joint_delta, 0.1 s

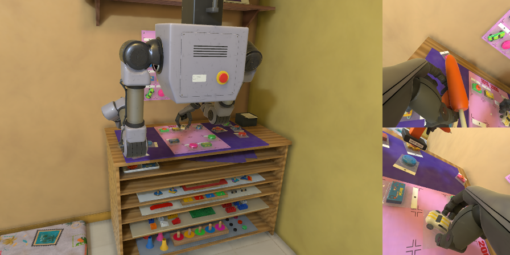R joints 26 -1 80 30 -85 -55, 576 -171 809, 0 0 -100, 52 85 0, 35, tips 15 22 124, 23 72 125, 5 72 124, -12 43 55, -28 40 51. L joints 0 1 112 33 -66 53, 511 142 875, 16 -87 -46, -88 -34 34, 29, tips 16 -16 125, 23 -74 126, 5 -44 63, -12 -43 55, -28 -40 51. Torso joints 452. Base. Camera -939 417 1357, 87 -37 -32, -37 -93 4

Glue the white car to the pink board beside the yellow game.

R507484488489508495485t501510498i499494499m500496499r500500500l500500500 L501501500501499501485t503488499i499513497m500500500r500500500l500500500 B500500500
